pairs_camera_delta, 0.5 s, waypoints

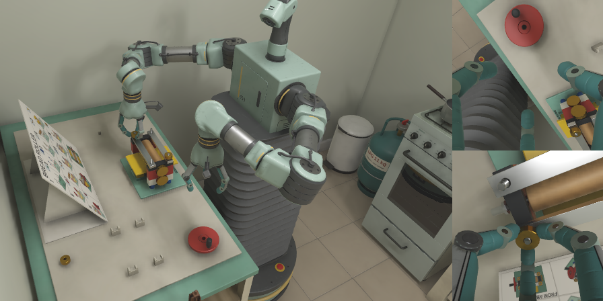R -335 -64 1416, -10 76 64, -35 57 -74, 21, tips 0 -19 146, 16 10 146, -16 9 146. L -61 94 1135, -9 77 63, -86 25 -44, 78, tips 0 47 146, 40 -24 147, -41 -23 147. Base. Camera 1847, 9 -77 -63

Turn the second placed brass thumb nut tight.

R: position x=+1 y=-1 z=+0 rotation rx=-0.4 ry=+4.2 rz=+3.2 grip=-14 thumb thumb_x=+0 thumb_y=+8 thumb_z=-4 index index_x=-9 index_y=-7 index_z=-5 middle middle_x=+8 middle_y=-8 middle_z=-5 | L: position x=+0 y=-1 z=+0 grip=+1 thumb thumb_x=+0 thumb_y=+0 thumb_z=+0 index index_x=+0 index_y=+0 index_z=+0 middle middle_x=-1 middle_y=+0 middle_z=+0 | base forward=+0 left=+0 turn_left=+0.0
